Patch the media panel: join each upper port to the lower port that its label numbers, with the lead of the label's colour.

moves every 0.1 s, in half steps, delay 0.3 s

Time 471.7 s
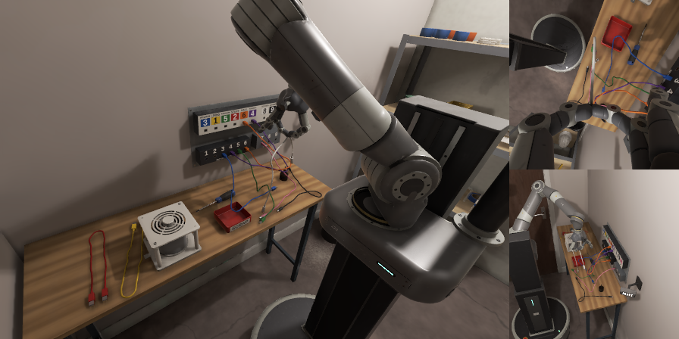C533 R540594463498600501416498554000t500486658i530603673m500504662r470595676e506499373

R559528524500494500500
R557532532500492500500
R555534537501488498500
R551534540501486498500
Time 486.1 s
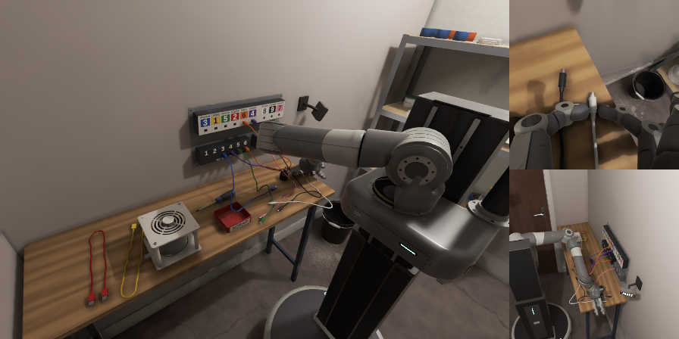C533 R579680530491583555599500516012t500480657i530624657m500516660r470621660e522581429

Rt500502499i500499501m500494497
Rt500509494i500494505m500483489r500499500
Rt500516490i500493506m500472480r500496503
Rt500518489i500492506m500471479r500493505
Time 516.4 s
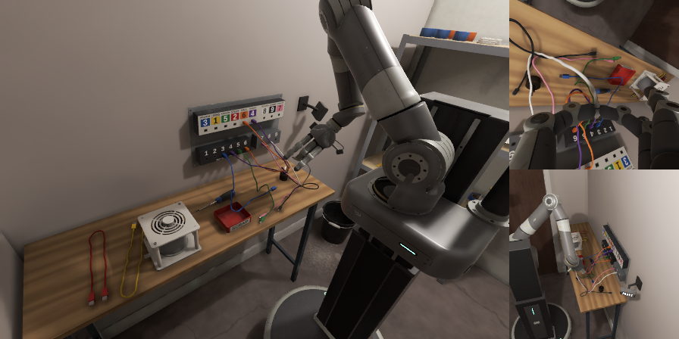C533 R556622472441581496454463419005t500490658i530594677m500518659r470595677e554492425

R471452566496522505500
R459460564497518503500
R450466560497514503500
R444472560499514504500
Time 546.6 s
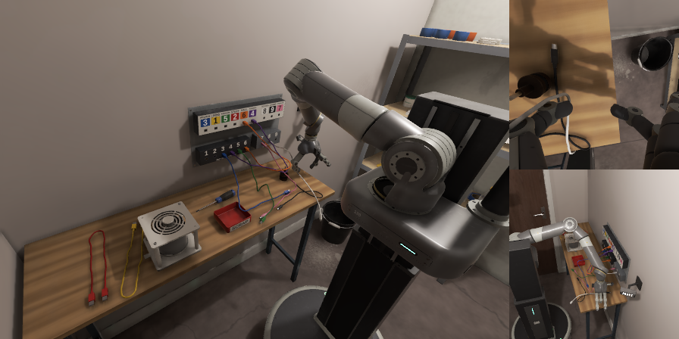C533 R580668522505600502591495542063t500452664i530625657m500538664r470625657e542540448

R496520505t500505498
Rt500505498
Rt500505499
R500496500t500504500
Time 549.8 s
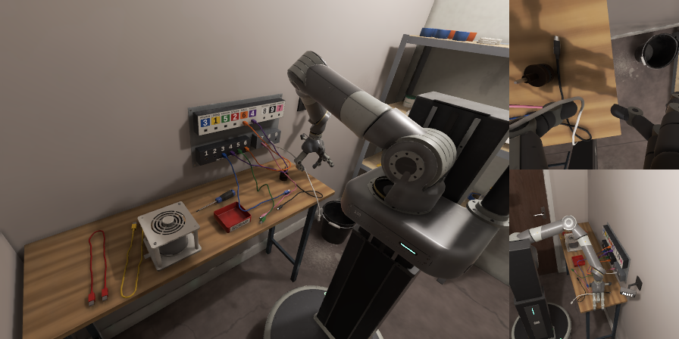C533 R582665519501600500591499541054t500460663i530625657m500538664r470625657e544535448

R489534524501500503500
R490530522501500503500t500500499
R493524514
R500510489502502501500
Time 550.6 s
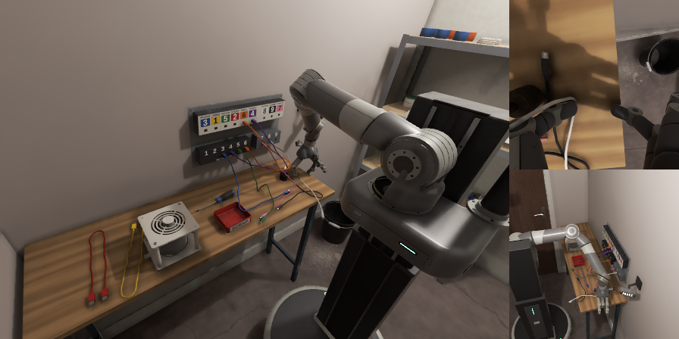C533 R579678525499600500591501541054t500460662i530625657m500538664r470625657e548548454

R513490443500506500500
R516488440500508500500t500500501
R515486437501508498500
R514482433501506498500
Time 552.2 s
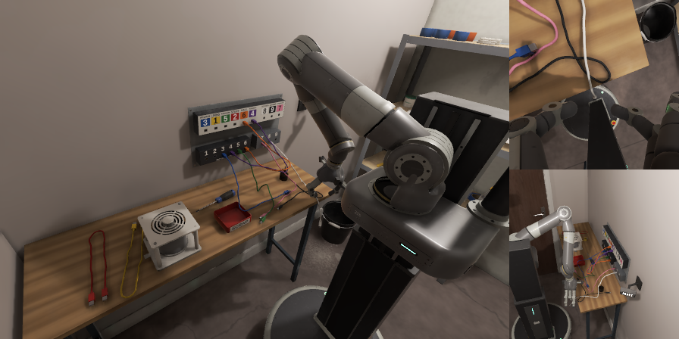C533 R591669469501599513598497521054t500460663i530625657m500538664r470625657e533524434

hold
hold
hold
R502500501
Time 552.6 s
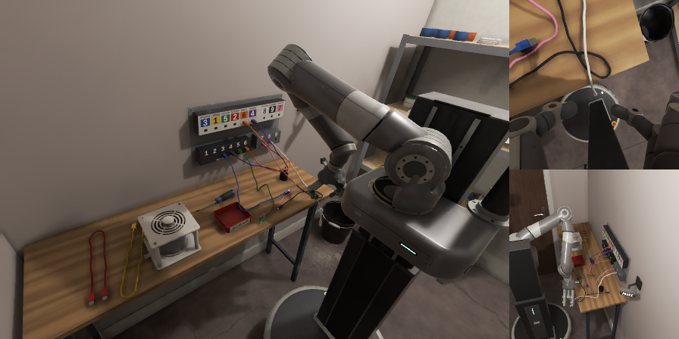C533 R591669467500599514598497520054t500460663i530625657m500538664r470625657e527530430

hold
hold
hold
R503500499499516504500t500502498m500496496e499504502
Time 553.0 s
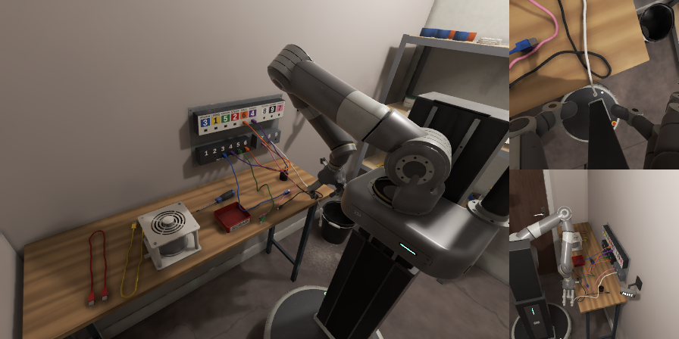C533 R591669467500599514598497520054t500460663i530625657m500538664r470625657e527530430

R503500497497532508500t500512495m500488496e500506504
R506500496498544510500m500488496
R508500496498552512500m500490499
R508500496500554513500
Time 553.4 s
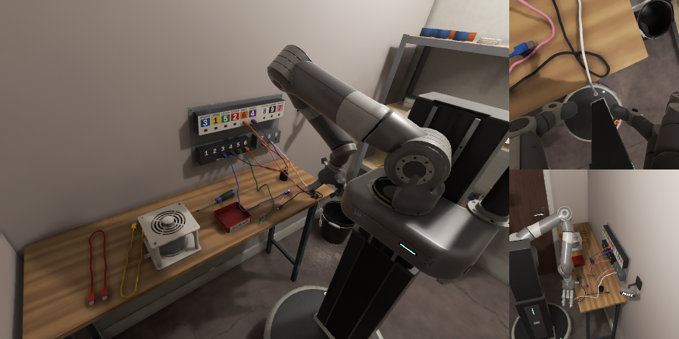C533 R592669467500599514599499512051t500461662i530625657m500535662r470625657e527530431

R508500496500554513500t500502500
R508500496500554513500t500503501m500499500
R506500496499554515500
R508502495496554516500t500502500
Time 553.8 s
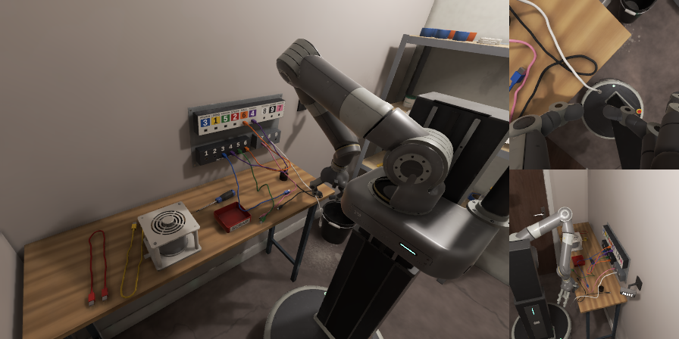C533 R593669466496599514596508473029t500472657i530625657m500524660r470625657e533526435

R508504495493554514500
R508506496492552516500
R508506496494552517500
R508506495495552519500e567486533
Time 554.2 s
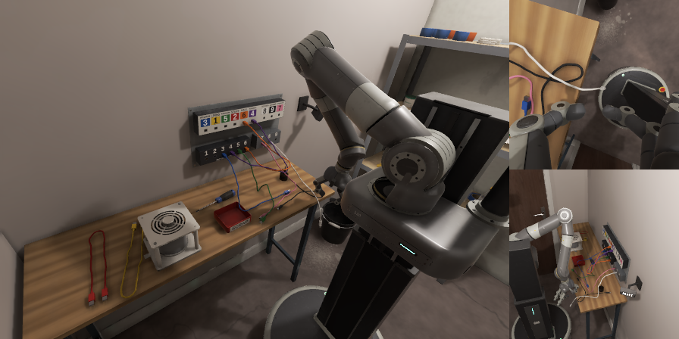C533 R595669465491599514574516435026t500474658i530625657m500524660r470625657e543521441

R507506494497552520500e569488532
R508510496495552519500e554504528
R510514495492550521500e526528527
R511520493487548525500e517548530
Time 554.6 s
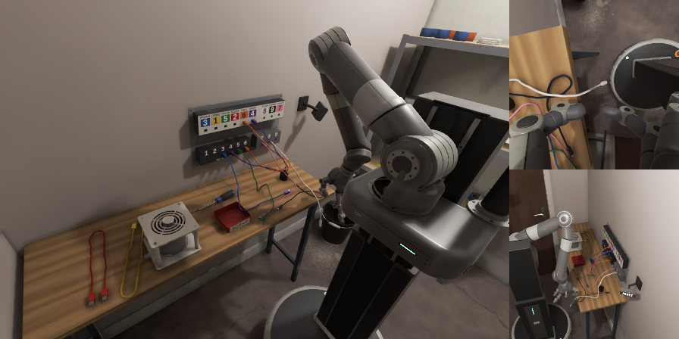C533 R596671464484597515540521411026t500474658i530625657m500524660r470625657e556518448

R511526493483546528500e524558534
R512528496484546531500e531564537
R513528494486544531500e537568537
R513528494490544533500e548572537
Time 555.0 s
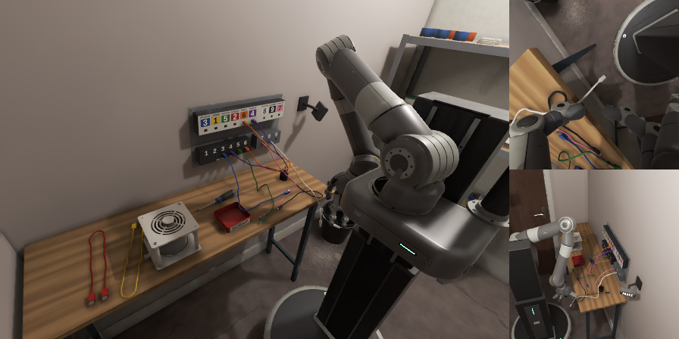C533 R598674463473595516499516401026t500474658i530625657m500524660r470625657e564523454

R511532493492544533500e553578535
R508544495492538533500e561588531
R507556498492532533500e549608524
R504560500492526533500
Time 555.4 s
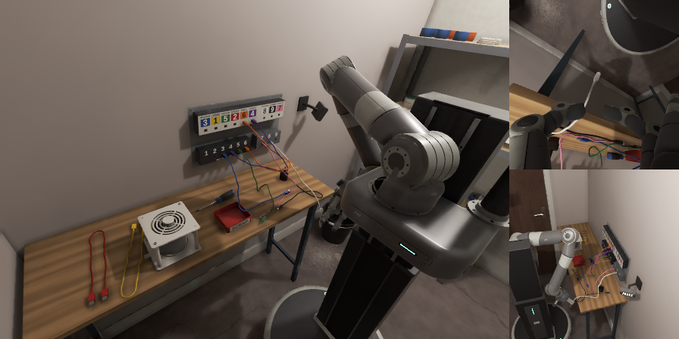C533 R600680462457588519462502407026t500474658i530625657m500524660r470625657e572538462

R501558498493520530500e506628500
R501542498497512520500e494598493
R499520497e498546495
Re503510499
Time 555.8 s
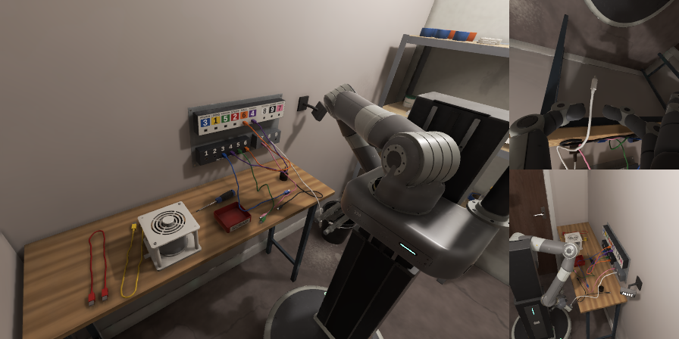C533 R601692462441577525444483419026t500474658i530625657m500524660r470625657e582560468

hold
R500498500500500500500
hold
hold
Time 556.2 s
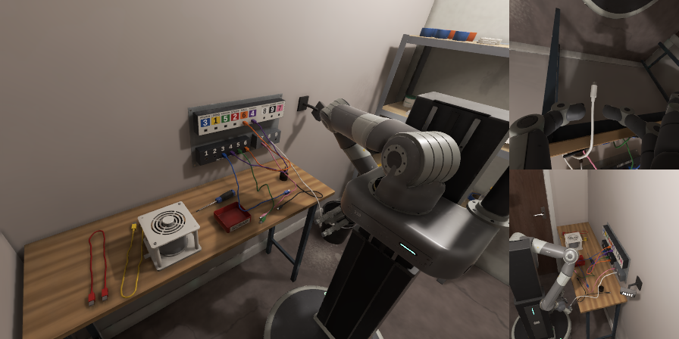C533 R601696461437573527442479421026t500474658i530625657m500524660r470625657e581573467

hold
R489516507497502503500t500503500m500497500e485522494
R477532511491504507500t500503498i500499501m500494497r500498502e474542488
R475534510491504507500t500502500i500500499m500498500r500501500e471542487
R478528509t500504498i500499501m500493497r500498502e471532487
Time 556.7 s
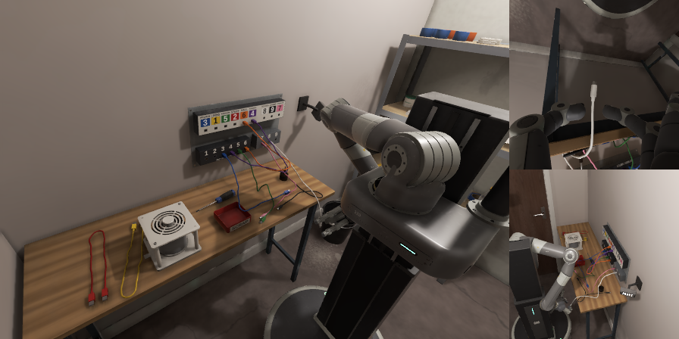C533 R600696462437573527442478422026t500474658i530625657m500524660r470625657e582573467

R481524506497500501500t500500501i500501499m500501501r500500499e473526488
R483518505i500504497e476520489
R490510503t500499501i500503497r500504497e486514493
Ri500501499r500503497
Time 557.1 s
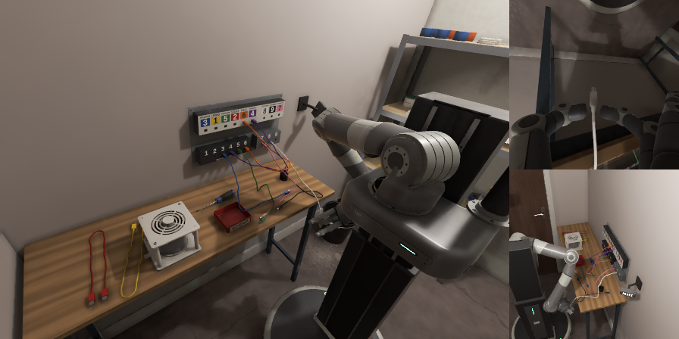C533 R595703464435572524442472424017t500477657i530622660m500518659r470623658e575581464

R500500500r500505496
Rr500502498
Rt500505500m500496500r500501499
Rm500495500
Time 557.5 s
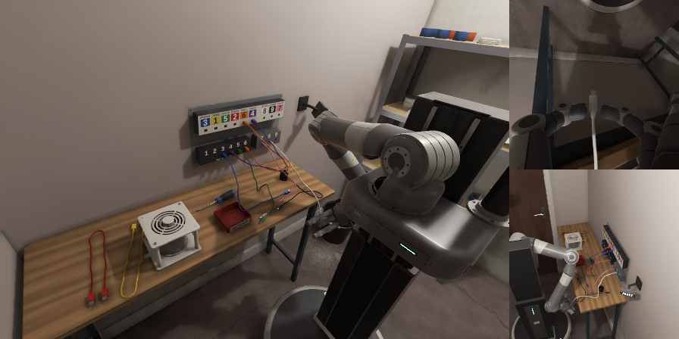C533 R593705464434572523442471424020t500477658i530625657m500520660r470623658e572584462

Rt500505500
Rt500504500m500495500
Rt500503500m500495500
Rt500502498i500499501m500495497r500499501
Rt500509493i500496504m500483489r500494505
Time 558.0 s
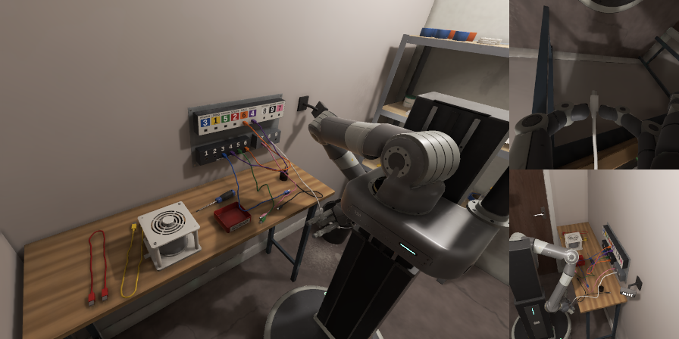C533 R593705464434572523442471424012t500481658i530625657m500516660r470624657e572584462

Rt500516489i500493506m500474481r500493506
Rt500518488i500491507m500472480r500492506
Rt500519489i500491507m500472482r500492506
Ri500494505r500492506
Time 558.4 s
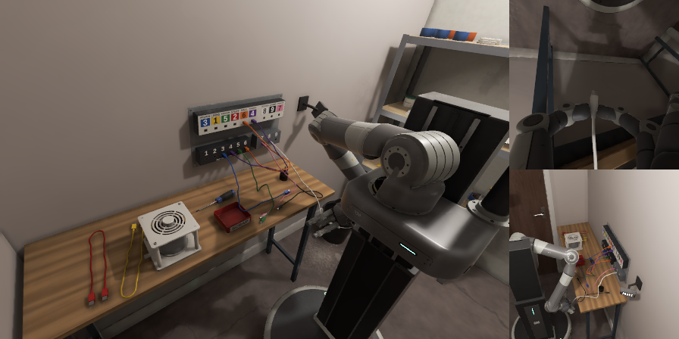C533 R593705464435572523442471424008t500482657i530624658m500513659r470623658e572584462

Ri500497502r500492505
Rr500492505
R500496500i500499501r500492505
R503476499504496500500i500497502r500492505e488494498
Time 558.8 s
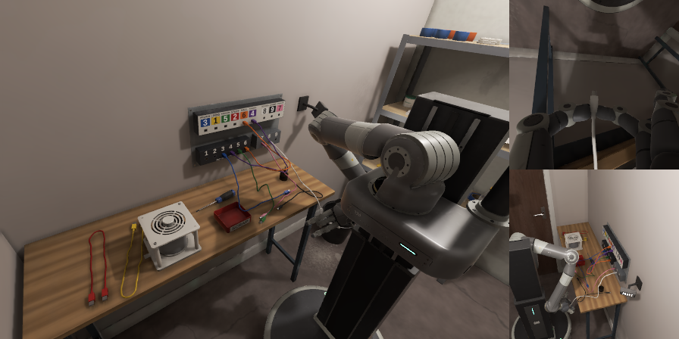C533 R593705464435572523442471424005t500484657i530610669m500513658r470613666e572584462

R507454498507492498500r500492505e476488495
R507442498507490498500i500498501r500492504e479476499
R507436498510488497500
R511428500514482497500i500499500
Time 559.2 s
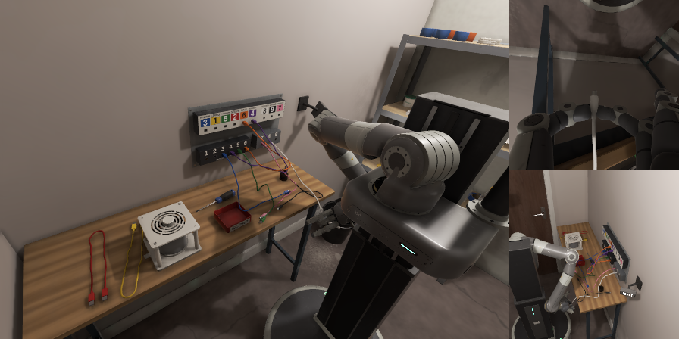C533 R594703464434572523443473423005t500484657i530608670m500513658r470604672e571583462

R512426502519476494500i500497501r500497501
R512430507526472493500i500496502
R514434509528468493500i500495503
R516438510530464494500i500494503
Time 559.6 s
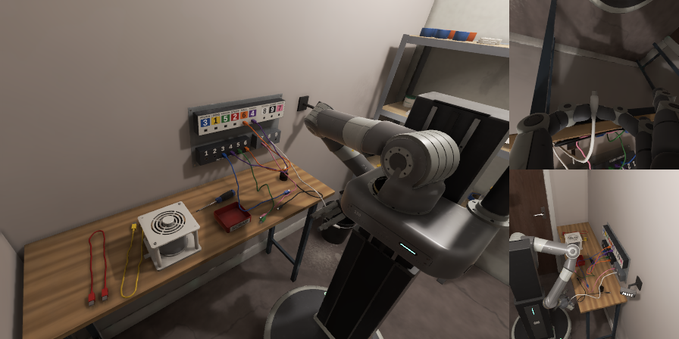C533 R596689464434572523450481416005t500484657i530606671m500513658r470596676e567576462

R513438511532462495500
R510440514532464495500
R507440515532466495500i500498501
R504440518532466493500
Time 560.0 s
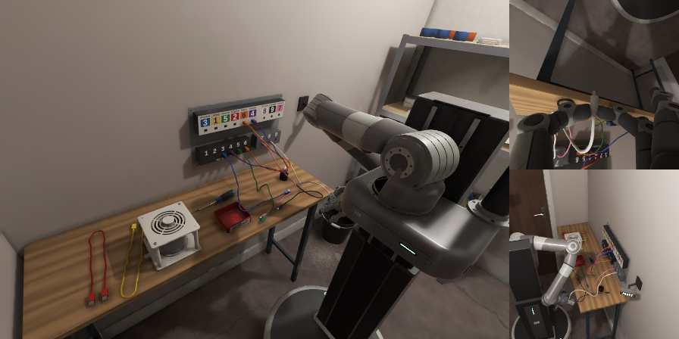C533 R599674465433571521471502404005t500484657i530600674m500513658r470594676e564568463

R502440522531464492500
R500442523531464492500
R498442523532466495500
R498442523533466497500
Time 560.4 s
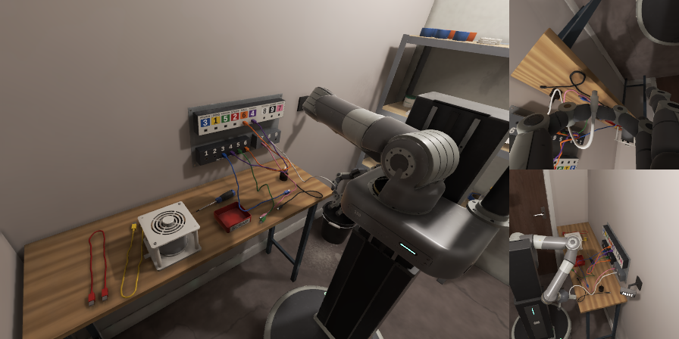C533 R600660469432570520499527404005t500484657i530597676m500513658r470594676e562562462

R497442525533466497500
R490442528532466495500
R481444529532466493500
R473444533532466493500e475456482
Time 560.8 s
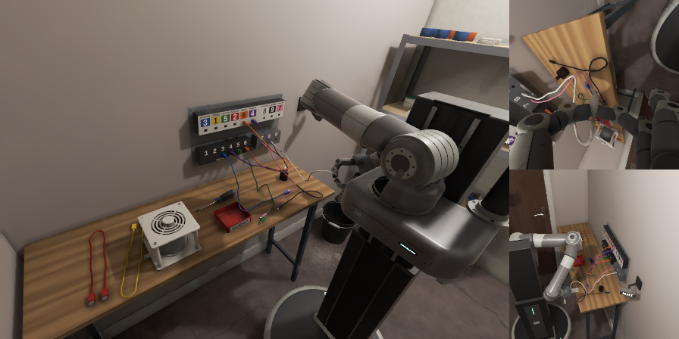C533 R600647474430569518526549417005t500484657i530596676m500513658r470594676e560555461

R470446534532468493500e475452480
R472446535534468495500e487446483
R470446534532468499500e495448485
R464446534532466499500e487458483
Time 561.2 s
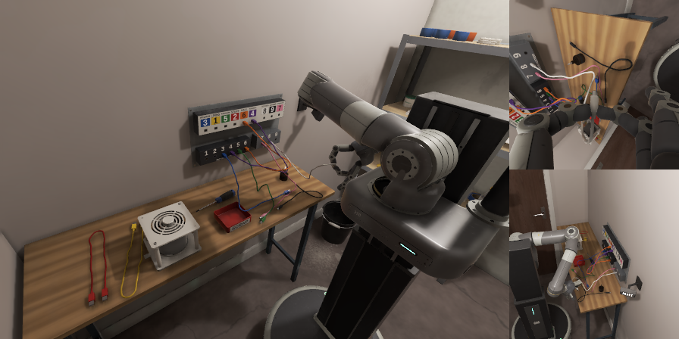C533 R596634481430569517549564441005t500484657i530596676m500513658r470594676e555547458

R457446535532466499500e484458479
R444448535533468497500e471462470
R437450537532470493500
R433452537534470495500
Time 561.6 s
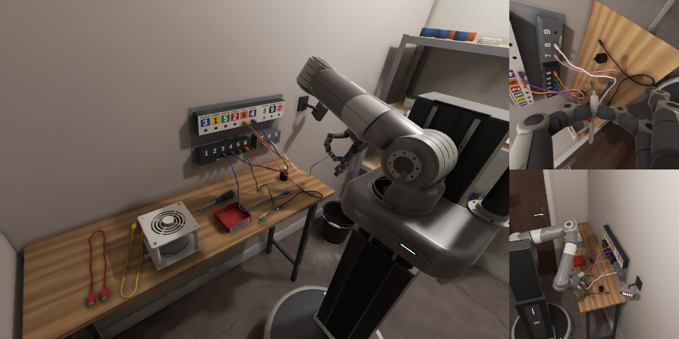C533 R589622488428567516562574474005t500484657i530596676m500513658r470594676e551537454

R432454535532472499500
R430464534525478503500
R424474532520482503500
R421484529515488501500
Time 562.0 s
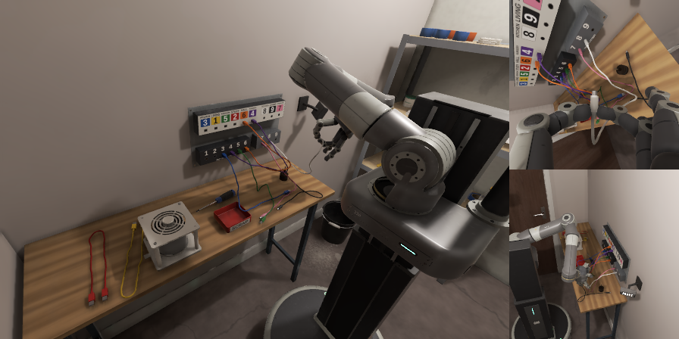C533 R576610496426566515568573509005t500484657i530596676m500513658r470594676e543531446

R422490527510492502500
R425494525508494501500
R426494526508494501500
R426494526506494500500
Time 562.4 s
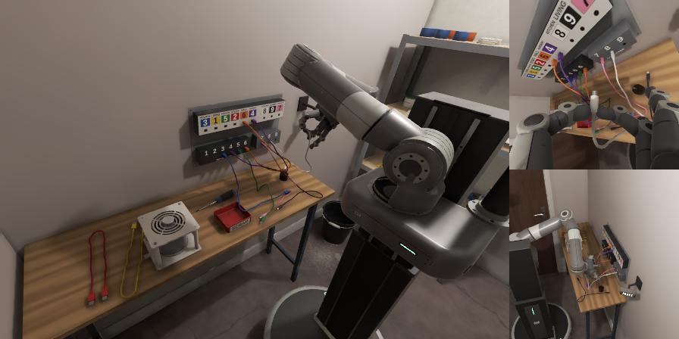C533 R559604504424563514564570530005t500484657i530596676m500513658r470594676e535529439

R428498529506496500500e469524476
R436504530506496500500
R446510531
R462516533502500501500
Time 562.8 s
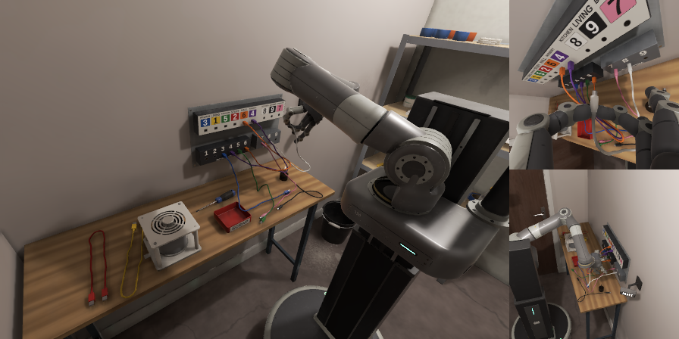C533 R542603510423563513562568538005t500484657i530596676m500513658r470594676e529531433

R474518531
R487512519
hold
R503500499
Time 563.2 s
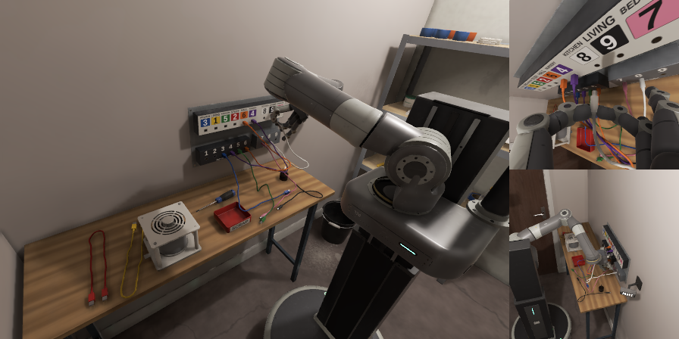C533 R530605517423562513562567541005t500484657i530596676m500513658r470594676e525537432

hold
hold
hold
Rt500518488i500511494m500472482r500512494
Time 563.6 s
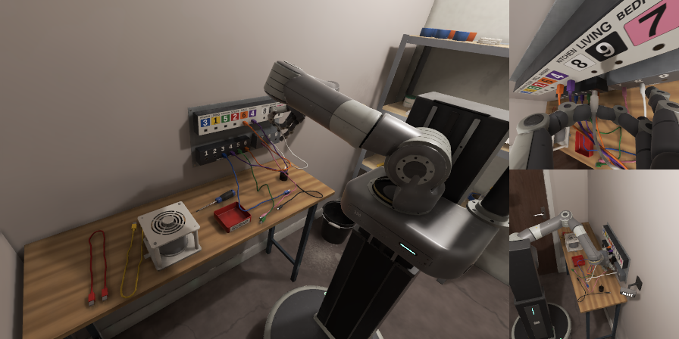C533 R528607519423562514562567541005t500484657i530596676m500513658r470594676e525539432

Ri500519489r500519489
Ri500519488r500519489
Ri500518487r500518487
Ri500514489r500514490
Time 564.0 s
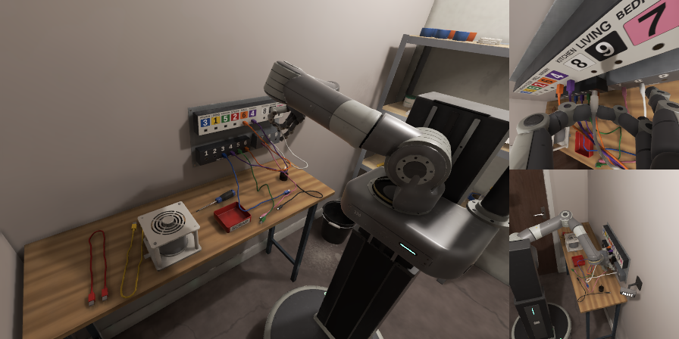C533 R528607519423562514562567541005t500484657i530598675m500513658r470596675e525539432

Ri500510491r500511492
Rr500507494
Ri500503497
hold
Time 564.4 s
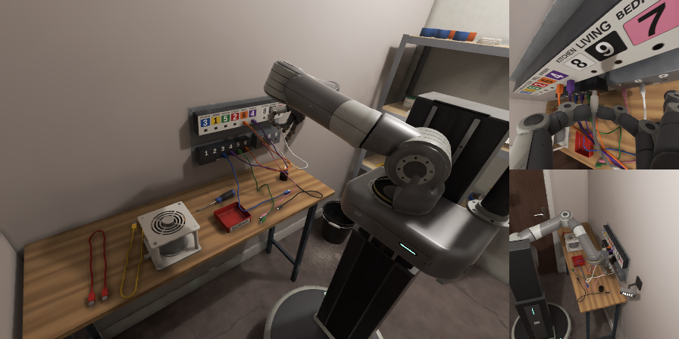C533 R528607519423562514562567541005t500484657i530621660m500513658r470620661e525539432

hold
R489500513502496501500
R478500524502494501500
R480502527500494500500
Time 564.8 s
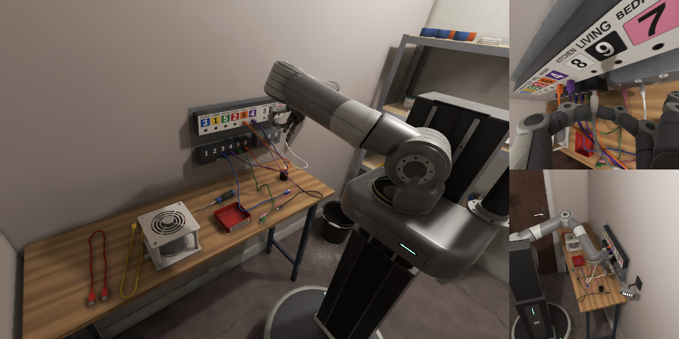C533 R528607519423562514562567541005t500484657i530623658m500513658r470623658e525539432

R483502522
R487500517
R489498513
R489498513
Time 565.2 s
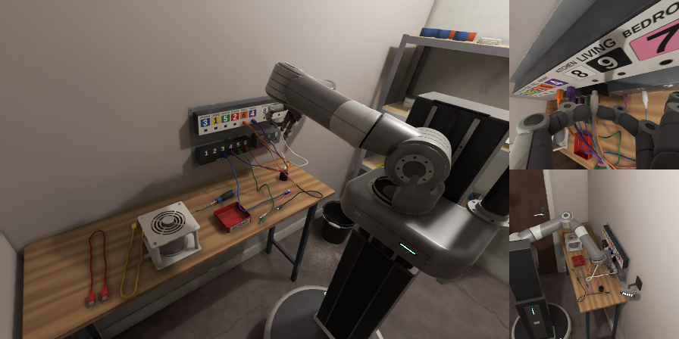C533 R525607523422562511560567543005t500484657i530624657m500513658r470623659e527540435

R492500510
R495498507
hold
hold
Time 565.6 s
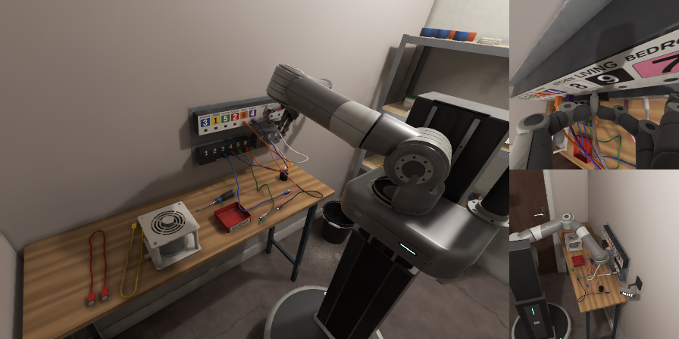C533 R522607527422562511560567544005t500484656i530624657m500513658r470623659e527542436

hold
hold
R491502507
R485504512
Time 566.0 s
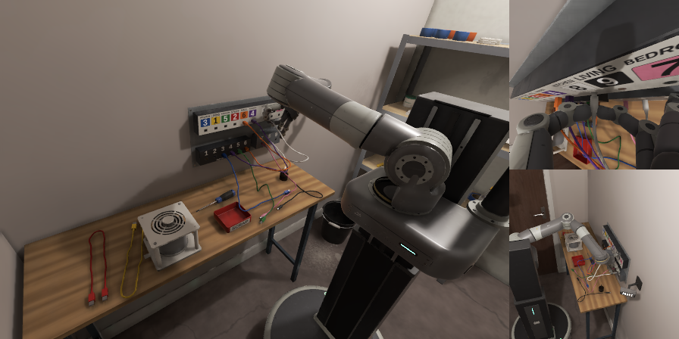C533 R522607527422562511560567544005t500484656i530624657m500513658r470623659e527542436

R484502515
R483502517
R483502517
hold
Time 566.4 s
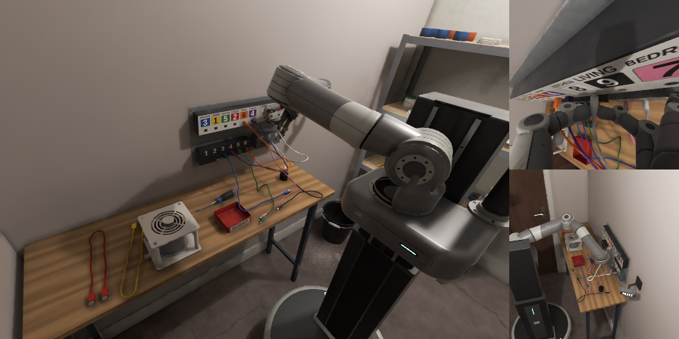C533 R522607527422562511560567544005t500484656i530624657m500513658r470623659e527543436

hold
hold
R493500506t500514492i500502498m500477487
R497498501t500506497i500501499m500490496r500502499
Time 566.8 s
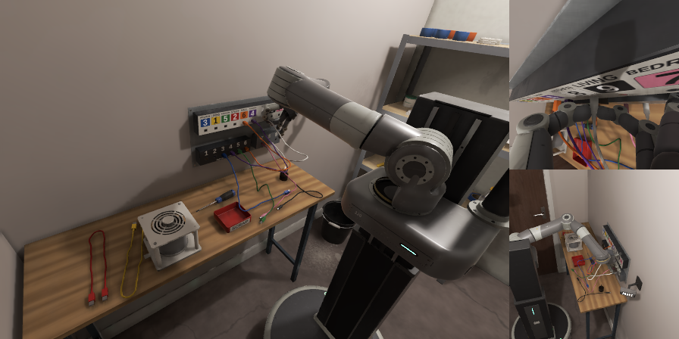C533 R521607528422562512560567544005t500485655i530624657m500513657r470623659e527543436

Rt500499500i500501500m500499500r500501500
R499498502t500498500m500501500
R505490504t500497500i500501499m500502500
R513482505t500497499m500502499r500499501
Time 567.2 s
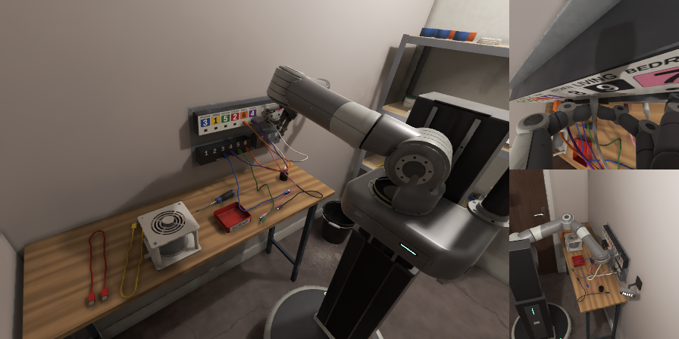C533 R521607528422562512560567544006t500484656i530624658m500513658r470623658e527543436

R529474496
R540470485t500499500m500502500
R544470474t500499501m500503501r500501499
R544470467t500499502m500503502e506472496
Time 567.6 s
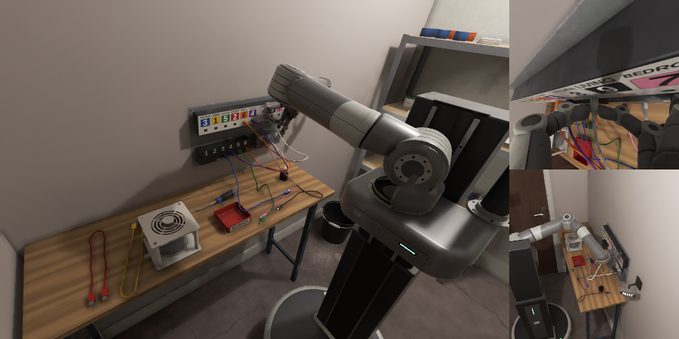C533 R522605529422562512560567544012t500481656i530625656m500516658r470623658e529541437

R539474470t500498502
R531480475r500502498
R517488487
hold
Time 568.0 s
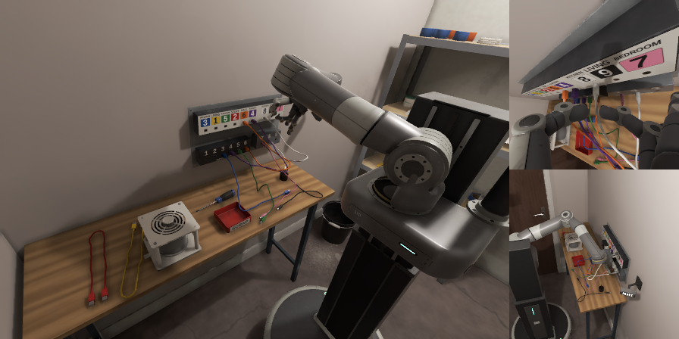C533 R532599524422562512560567544016t500479656i530625657m500518659r470623659e530535436

R500500500r500503497
hold
hold
Re507482498
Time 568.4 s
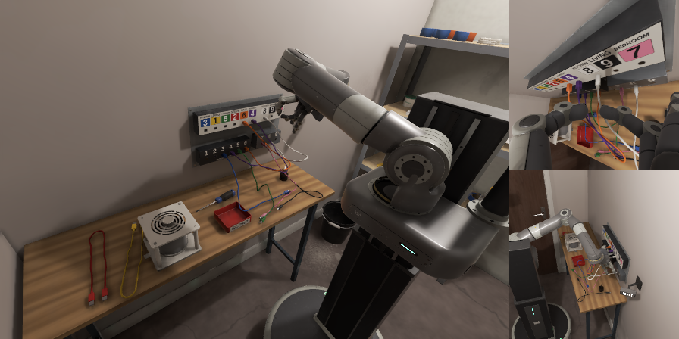C533 R536596521422562512560567544018t500478658i530625657m500519660r470622659e531532436

Re518460498
Re524450498
Re528450500
Re530450498
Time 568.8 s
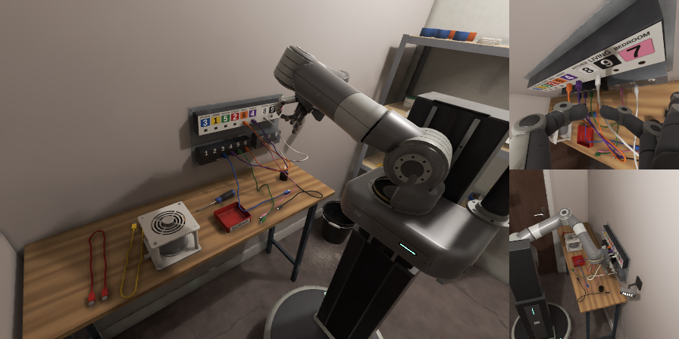C533 R536596521422562511560567544018t500478658i530625657m500519660r470622659e532530436

Re533452497
Re535452498
Re537454499
Re541454498
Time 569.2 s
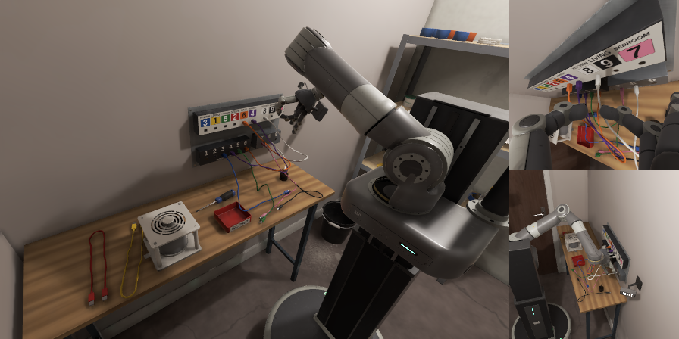C533 R536596521422561511559567544018t500478658i530625657m500519660r470622659e538519436

Re543456499
Re547458500
Re549462499
Re549464499
